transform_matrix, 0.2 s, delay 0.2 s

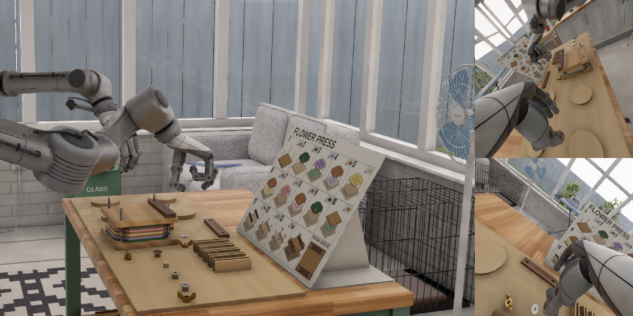R 782 22 117, 2 0 -100, 100 0 2, 23, tips 15 24 122, 17 78 124, 7 47 80, -11 43 71. L 657 317 121, 0 0 -100, -51 86 0, 34, tips 14 -26 134, 25 -75 135, 6 -76 135, -11 -76 131. Base. Camera 274 -1629 526, 34 92 -19, 94 -34 3
right matrix: 0.003 1.000 0.024 0.782 1.000 -0.003 0.002 0.022 0.002 0.024 -1.000 0.117; gripper: 0.023; thumb: 0.015 0.024 0.122; index: 0.017 0.078 0.124; middle: 0.007 0.047 0.080; ring: -0.011 0.043 0.071
left matrix: -0.860 -0.511 0.001 0.657 -0.511 0.859 -0.003 0.317 0.000 -0.004 -1.000 0.121; gripper: 0.034; thumb: 0.014 -0.026 0.134; index: 0.025 -0.075 0.135; middle: 0.006 -0.076 0.135; ring: -0.011 -0.076 0.131
base: 0.000 0.000 0.000

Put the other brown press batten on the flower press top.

right matrix: 0.037 0.999 0.037 0.843 0.999 -0.037 -0.002 0.031 -0.001 0.037 -0.999 0.056; gripper: 0.022; thumb: 0.016 0.024 0.123; index: 0.017 0.077 0.123
left matrix: -0.859 -0.511 0.002 0.657 -0.511 0.859 -0.005 0.317 0.001 -0.005 -1.000 0.121; thumb: 0.015 -0.026 0.134; index: 0.025 -0.076 0.135; middle: 0.006 -0.076 0.136
